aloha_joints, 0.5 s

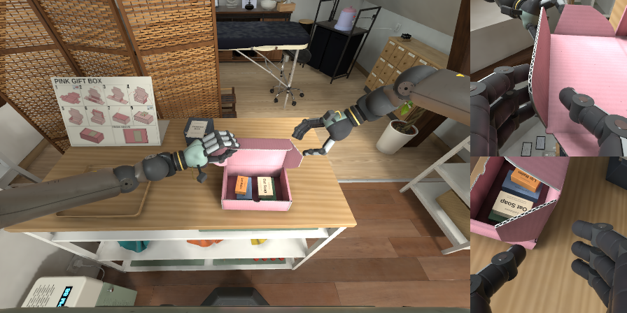R joints 100 59 -104 90 -55 41 110, 576 -230 1050, 3 70 -71, 92 27 30, 46, tips 0 -33 145, 23 32 147, 0 31 147, -23 31 146. L joints 59 57 -89 114 11 16 60, 538 9 1076, 34 -94 2, 6 0 -100, 22, tips 0 20 145, 23 -24 147, 0 -20 147, -23 -20 147. Torso joints 766. Base. Head 0 49. Camera 133 -1 1490, 66 0 -75, 0 -100 0
[1.025, 0.996, -1.557, 1.986, 0.198, 0.283, 1.053, 0.18, 0.000, 0.020, 0.145, 0.023, -0.024, 0.147, 0.000, -0.020, 0.147, -0.023, -0.020, 0.147, 1.746, 1.037, -1.817, 1.570, -0.953, 0.714, 1.914, 0.37, 0.000, -0.033, 0.145, 0.023, 0.032, 0.147, 0.000, 0.031, 0.147, -0.023, 0.031, 0.146, 0.766, 0.000, 0.000, 0.000, 0.000, 0.848]

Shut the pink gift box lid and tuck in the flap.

[1.175, 1.187, -1.442, 2.094, -0.163, 0.312, 1.729, 0.37, 0.000, 0.033, 0.145, 0.023, -0.032, 0.147, 0.000, -0.031, 0.146, -0.023, -0.032, 0.146, 1.746, 1.038, -1.816, 1.570, -0.953, 0.714, 1.914, 0.37, 0.000, -0.033, 0.145, 0.023, 0.032, 0.147, 0.000, 0.032, 0.147, -0.023, 0.032, 0.147, 0.766, 0.000, 0.000, 0.000, 0.001, 0.848]
